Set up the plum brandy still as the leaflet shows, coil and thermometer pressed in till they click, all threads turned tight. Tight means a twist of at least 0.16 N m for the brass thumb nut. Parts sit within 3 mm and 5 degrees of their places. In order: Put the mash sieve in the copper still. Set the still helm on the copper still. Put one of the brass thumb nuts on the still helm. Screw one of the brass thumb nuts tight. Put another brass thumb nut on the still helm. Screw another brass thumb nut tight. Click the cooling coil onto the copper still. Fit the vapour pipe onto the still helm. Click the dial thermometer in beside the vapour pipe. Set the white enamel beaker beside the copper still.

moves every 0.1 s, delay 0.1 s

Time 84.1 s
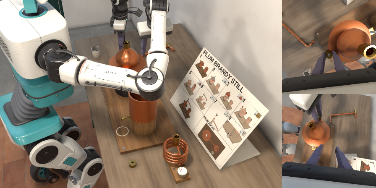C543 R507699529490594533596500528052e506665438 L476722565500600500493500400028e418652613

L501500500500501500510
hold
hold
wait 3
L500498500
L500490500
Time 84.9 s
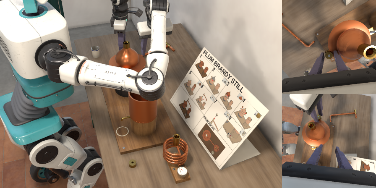C543 R508699529490594533596500528052e506665438 L476722565500600500492500400038e418652613

L500481500
L499475500
L498474501500499500500
L495480507500497501500
L489489515500493503500
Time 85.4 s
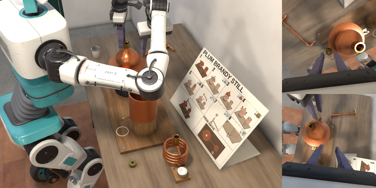C543 R508699529490594533596500528052e506665438 L475711565500600500493500400038e417646613

L481497526500489505500
L474503534500485506497e475498521
L469507537500483506500
L468509536499483506500
L467512534499483507500
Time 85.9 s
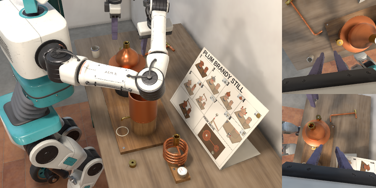C543 R508699529490594533596500528052e506665438 L463711581491600498518500402038e403647624

L466515532498483507500
L465516531498483507500
L464516530498483506500
L464517528497484506500e464508514
L465518527497484506500
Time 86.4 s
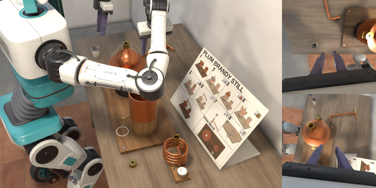C543 R508699529490594533596500528052e506665438 L444719598482598489549499413035e384653634

L465518526497483506500
L464518525496483505500
L464519524496483505500
L464519524496483505500
L464519525496483505500
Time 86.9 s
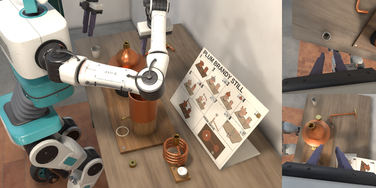C543 R507699529490594533596500528052e506665438 L424729612478595476574499433035e362660637

L465518525495484504500
L465517525495484503500
L465517525495483503500
L466516524495483503500
L468514523495485503500
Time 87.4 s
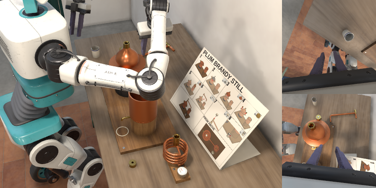C543 R508699529490594533596500528052e506665438 L405739625483590460592499460035e343665635

L474510519496488502500
L481506514497491501500
L490503507
hold
hold
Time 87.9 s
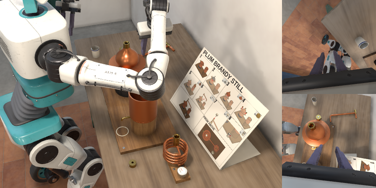C543 R507699529490594533596500528052e506665438 L394743633489587452597499476035e336666633

hold
B499500494
B499500484
B500500471
R501500499 L501500500 B501500460
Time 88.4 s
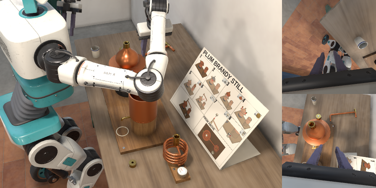C543 R508699525492594533597500525052e503665433 L398743632487587453596499472035e342666635

B500500451
R500500499 L501500500 B500500442
B500500435
B500500429
B500500425
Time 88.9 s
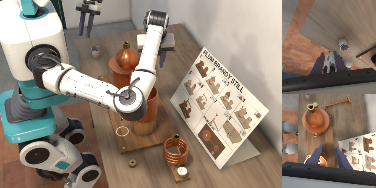C543 R510699499499594534600500504052e484665408 L426743627477587456588500453035e374666642

R499500499 B500500423
B500500423
B500500424
R500500500 B500500427
B500500433
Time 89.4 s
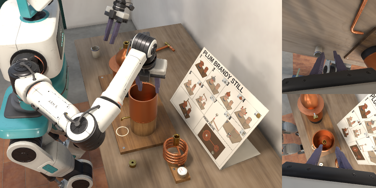C543 R504699464509594533597500475052e453665384 L460743611465587465571500429035e414666640

B500500440
B500500448
R500500501 B500500458
B500500469
R501500501 B500500480
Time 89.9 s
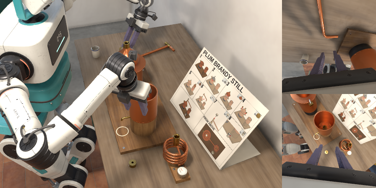C543 R493699441515594531590500456052e430665374 L479743594459587473555500417035e438666633

L499500501 B500500491
R501500501
hold
R500500500
hold
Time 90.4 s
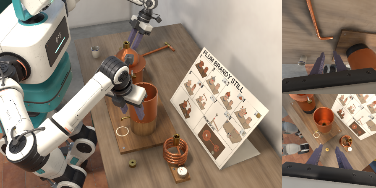C543 R492699439516594530589500454052e428665374 L481743592459587474553500415035e440666632

hold
hold
R499510500498496501500
R498521499497492502500
R498532498495488502500
R498538497493485502500
